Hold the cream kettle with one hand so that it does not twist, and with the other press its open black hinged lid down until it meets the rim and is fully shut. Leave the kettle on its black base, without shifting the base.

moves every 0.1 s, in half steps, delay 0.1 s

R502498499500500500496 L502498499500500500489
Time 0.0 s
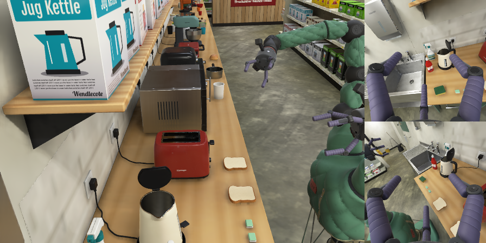C526 R575603561459531414410475535102e686573608 L586600432402517498494481598102e712575488

R494506493500502500500 L492502508495502497500
R481522484500504500493 L473510524488506495479
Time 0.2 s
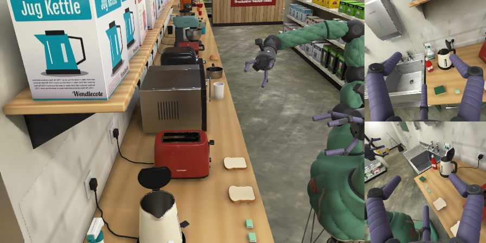C526 R575603561459531414410475535102e686573608 L586600432402517498494481598102e712575488

R464542472498508499500 L447522543480512489500
R447562462497514497497 L422534559473518484483
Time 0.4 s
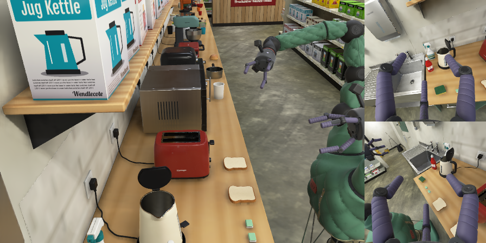C526 R573605560458531415410475536095e685573608 L583601434402519499496485599081e713575486

R435574455497516497500 L407538570466520482500
R429582450497518497497 L402542575464522480486
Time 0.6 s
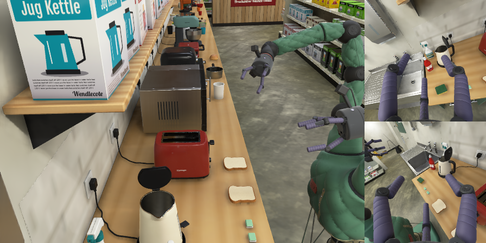C526 R568611556455530416411477539092e682573608 L577604439403524502500492600070e713575479

R426586447497518497500 L407538572464522482500
R426588447497520497497 L418532565469520485486
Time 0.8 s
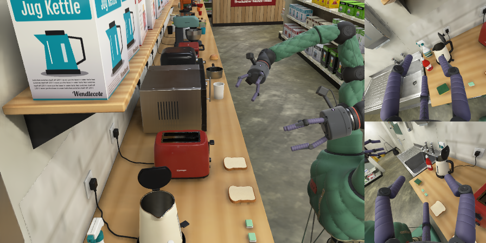C526 R562617552452530418413478543089e677574608 L568608444405530505506502600060e710575469

R427588449497520497500 L430526556474516488500
R427586449497520497496 L440522549479514489486
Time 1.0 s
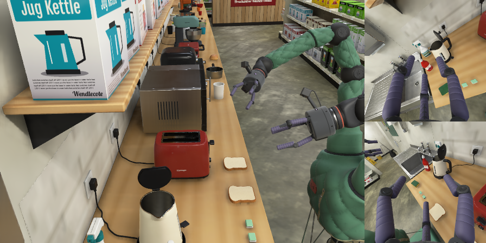C526 R556625548448530420415479548086e670575607 L561611449407535508512510599049e704574463

R425586449497520497500 L447520543481512490500
R425586449497520497497 L452516537483512490486
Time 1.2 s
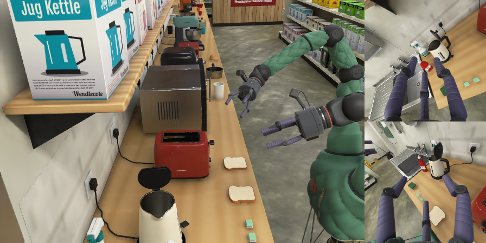C526 R549632543444530423417481552082e663577606 L556613453408539509516516597038e699573459

R425586449497518497500 L455516534483510492500
R425586449498518499497 L457516534483510492486
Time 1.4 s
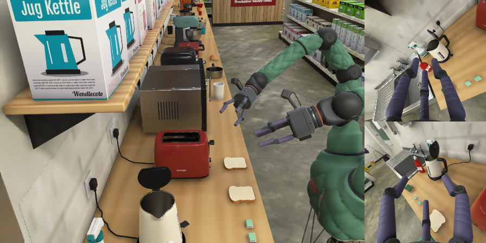C526 R543639539441530425420482557078e656579605 L552615456410542510520520596027e694572457

R422584448496520499500 L454518537481510490500
R422584448495520497497 L450520538481512490488
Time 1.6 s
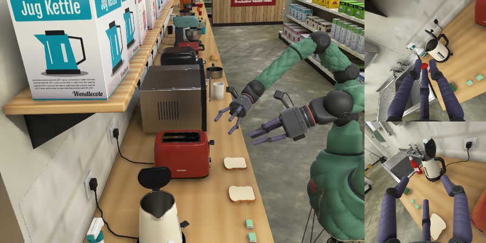C526 R537646535437530428422483561075e649582602 L548617458411544510523524594017e689572455

R422584448497520497500 L437526545476514488500
R423584450497520497500 L425532553473516484490
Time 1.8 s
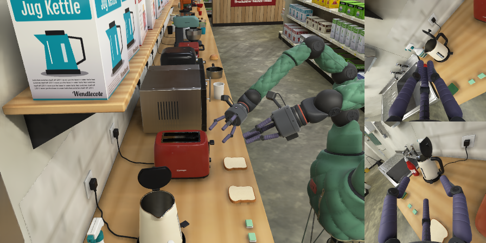C526 R530653530434529431425485565072e641586599 L544619461413548511527528592006e684572454

R421582450497520497500 L411538562468520481500
R421582450495520497500 L400542567464522480500
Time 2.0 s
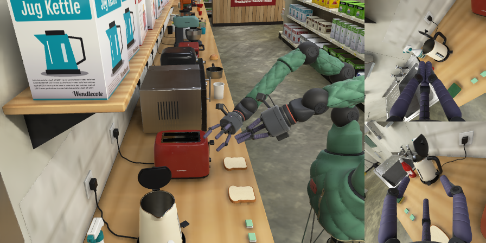C526 R522662525430530435430486570072e631594593 L535622467417554511534535587002e672572454

R420580448496520499500 L392546569462524481500
R420580448498520499497 L388548570462524481500
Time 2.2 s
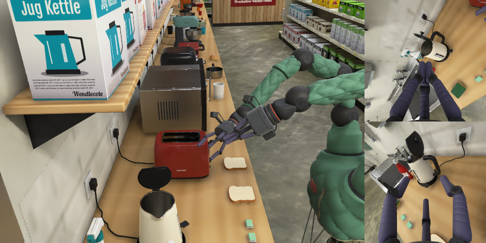C526 R515669520427530438433488573072e625600588 L526626472421560510542542580002e660573455

R418578449498520499497 L388550569460524480500
R418574449497518497497 L387550565460524480500
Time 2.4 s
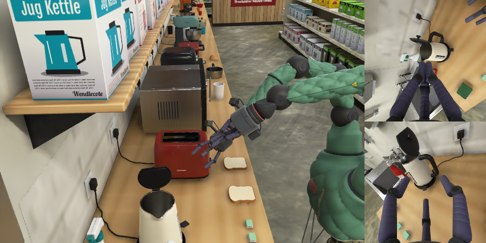C526 R510674517425530441436488576072e622604585 L519629476424565509548546575002e654574456

R417574449495518497500 L384550561460524480500
R414572448495520497497 L382550555461524479500
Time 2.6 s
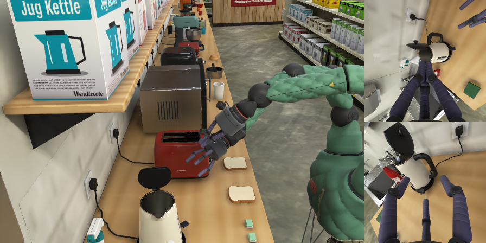C526 R503680513423531445439490579071e617611580 L509634481429570507556551565002e641577460

R417566449496518499500 L388548548464522480500
R424556454498518499500 L400544536467520484500
